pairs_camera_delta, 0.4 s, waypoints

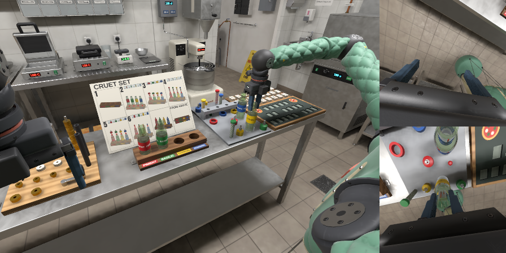R 296 -91 901, 0 84 54, 89 -25 39, 29. L -235 114 301, 0 84 54, 77 -35 54, 110. Base. Camera 1402, 0 -84 -54

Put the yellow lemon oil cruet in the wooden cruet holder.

R: position x=-1 y=-6 z=-5 grip=-28 | L: position x=+0 y=+0 z=+0 rotation rx=+0.0 ry=+0.0 rz=+0.1 | base forward=+0 left=+0 turn_left=+0.0
